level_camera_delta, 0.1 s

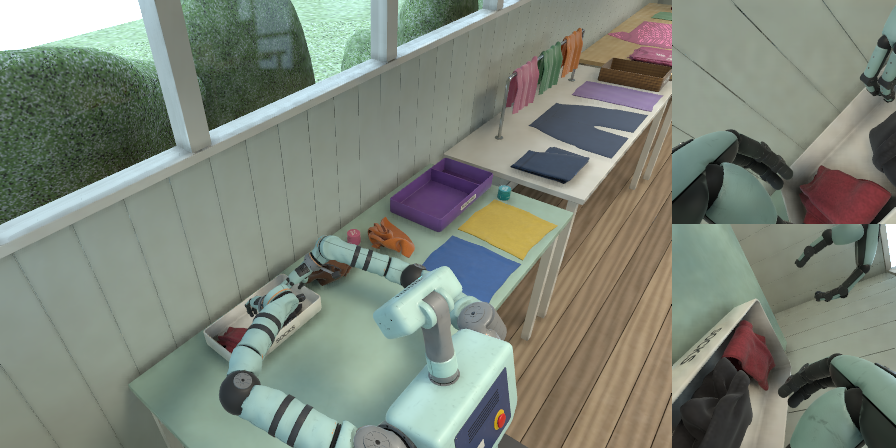R -204 1142 1188, -39 91 17, -76 -21 -62, 59, tips 13 4 104, 18 75 105, 4 75 105. L -275 1081 1012, -13 98 12, 74 18 -65, 43, tips 13 -12 105, 18 -67 105, 4 -68 106. Base. Camera 1267, -3 59 80, 100 5 0

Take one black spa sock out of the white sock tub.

R492519503502497498504t500499500i500501500m500501500 L500500500500500500501t500500500i500500500m500501500 B500500500
